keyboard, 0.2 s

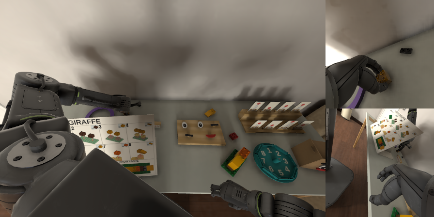R 213 559 42, -1 100 0, -82 0 58, 47, tips 13 9 104, 20 68 105, 5 69 105, -9 34 55, -18 32 50. L -229 626 484, 0 100 0, 55 0 -84, 26, tips 13 -20 104, 20 -58 105, 5 -59 105, -8 -33 52, -17 -33 47. Base. Head 31 50. Camera 1405, 0 77 64, 100 0 0

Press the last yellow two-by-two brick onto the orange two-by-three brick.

L> x15 ring 0 0 -1 little 0 0 -1
